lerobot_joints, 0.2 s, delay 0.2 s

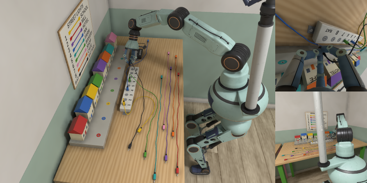R joints 30 56 55 37 75 -124, 576 -199 830, 10 52 -85, 14 83 53, 1, tips 0 -4 141, 11 3 144, -10 2 144. Torso joints 211. Base. Camera 329 1078 1790, 11 -71 -69, -99 -13 -2
{"j1.pos": 29.7, "j2.pos": 55.7, "j3.pos": 55.1, "j4.pos": 36.8, "j5.pos": 75.5, "j6.pos": -124.3, "grip.pos": 0, "thumb_x.pos": 0.0, "thumb_y.pos": -3.5, "thumb_z.pos": 141.3, "index_x.pos": 10.9, "index_y.pos": 2.7, "index_z.pos": 144.1, "middle_x.pos": -10.0, "middle_y.pos": 2.3, "middle_z.pos": 144.4, "t1.pos": 210.7, "forward.pos": 0.0, "left.pos": 0.0, "turn_left.pos": 0.0}

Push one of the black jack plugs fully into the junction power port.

{"j1.pos": 30.0, "j2.pos": 57.0, "j3.pos": 51.3, "j4.pos": 36.5, "j5.pos": 77.6, "j6.pos": -123.0, "grip.pos": 21, "thumb_x.pos": 0.0, "thumb_y.pos": 7.5, "thumb_z.pos": 134.3, "index_x.pos": -28.1, "index_y.pos": -10.3, "index_z.pos": 107.1, "middle_x.pos": 29.0, "middle_y.pos": -10.8, "middle_z.pos": 107.5, "t1.pos": 210.7, "forward.pos": 0.1, "left.pos": 0.0, "turn_left.pos": 0.0}
